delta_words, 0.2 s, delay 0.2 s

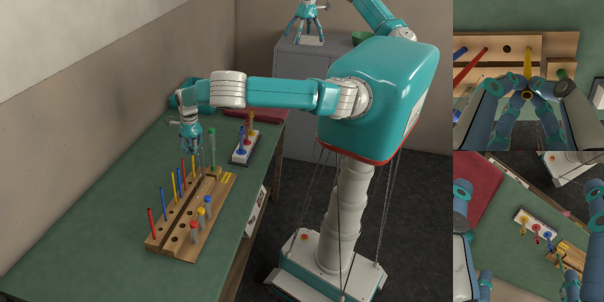R 302 426 1352, 0 100 0, -47 0 -88, 126, tips 0 -73 123, 72 0 123, 0 72 123, -72 0 123. L -133 733 1013, 1 100 0, -44 0 90, 7, tips 0 9 124, 11 0 124, 0 -11 124, -9 0 124. Base. Camera 903, 0 59 81, 100 1 0

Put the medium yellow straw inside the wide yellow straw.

R right 0 L left 1 up 10 close 7t500487492i480500488m500519488r517500489 B500500500
